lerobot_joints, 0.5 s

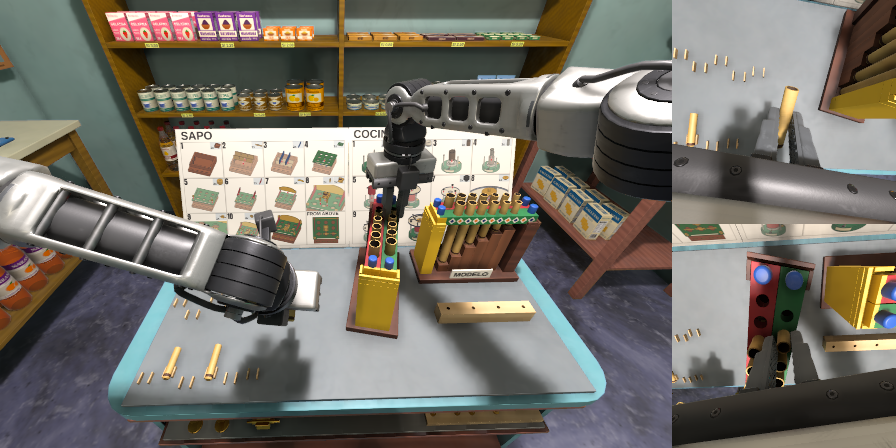R joints 101 10 -118 49 -65 78 22, 588 -114 213, 0 0 -100, 21 -98 0, 17. L joints 96 30 -113 125 -130 73 -80, 417 72 164, 50 -6 -86, -9 -100 1, 12. Torso joints 479. Base. Head 0 39. Camera 126 0 554, 78 0 -63, 0 -100 0
{"right_j1.pos": 101.1, "right_j2.pos": 10.2, "right_j3.pos": -117.8, "right_j4.pos": 49.5, "right_j5.pos": -64.5, "right_j6.pos": 78.2, "right_j7.pos": 22.0, "right_grip.pos": 15, "left_j1.pos": 96.0, "left_j2.pos": 30.0, "left_j3.pos": -113.4, "left_j4.pos": 125.0, "left_j5.pos": -129.7, "left_j6.pos": 72.5, "left_j7.pos": -79.5, "left_grip.pos": 11, "t1.pos": 479.4, "forward.pos": 0.0, "left.pos": 0.0, "turn_left.pos": 0.0, "pan.pos": 0.0, "tilt.pos": 38.9}

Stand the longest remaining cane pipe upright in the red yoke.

{"right_j1.pos": 103.9, "right_j2.pos": 7.9, "right_j3.pos": -113.5, "right_j4.pos": 45.3, "right_j5.pos": -58.1, "right_j6.pos": 89.9, "right_j7.pos": 21.9, "right_grip.pos": 20, "left_j1.pos": 99.9, "left_j2.pos": 18.6, "left_j3.pos": -110.9, "left_j4.pos": 126.0, "left_j5.pos": -143.5, "left_j6.pos": 83.0, "left_j7.pos": -72.0, "left_grip.pos": 9, "t1.pos": 479.4, "forward.pos": 0.0, "left.pos": 0.0, "turn_left.pos": 0.0, "pan.pos": 0.0, "tilt.pos": 38.9}
